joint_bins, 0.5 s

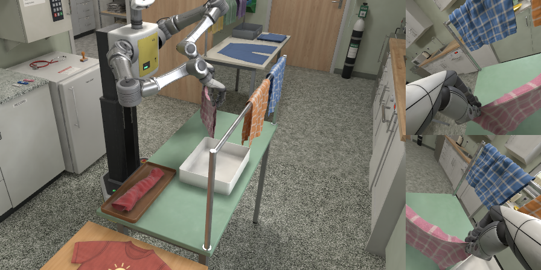R joints 58 65 -51 125 63 -67 39, 621 -184 1077, 1 0 -100, 83 56 1, 0, tips 16 38 135, 25 52 135, 8 55 137, -12 51 132. L joints 117 35 -104 138 79 -87 158, 483 25 1077, 1 0 -100, -83 -56 0, 0, tips 17 -41 135, 24 -53 135, 6 -53 135, -12 -51 131. Torso joints 765. Base. Camera 1157 -1701 1847, -32 80 -51, 92 39 4

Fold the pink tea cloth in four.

123 140 134 134 154 142 92 0 128 129 128 128 128 128 128 128 128 128 128 128 161 94 131 126 178 144 176 0 128 128 128 128 128 128 128 128 128 128 128 128 128 128 128 128
